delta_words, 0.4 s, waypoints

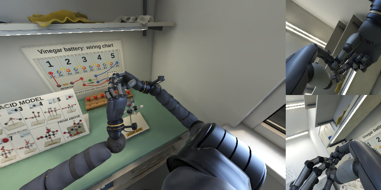R -122 216 343, -70 -5 -71, -56 -59 59, 15, tips 16 31 125, 23 60 126, 6 62 125, -10 42 58, -22 41 53. L -128 218 334, -50 -37 78, -58 81 2, 19, tips 15 -31 124, 24 -62 126, 7 -68 125, -10 -41 59, -21 -40 53. Base. Head -42 38. Camera 583, 0 62 78, 100 0 0

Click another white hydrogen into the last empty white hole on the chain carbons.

R down 1 away 1 tipaway 0 open 12t500494500i500509500m500506500r500501500l501500499 L left 1 close 17t501494499i499505498m500504499r499499499l500499499 B500500500 E505500
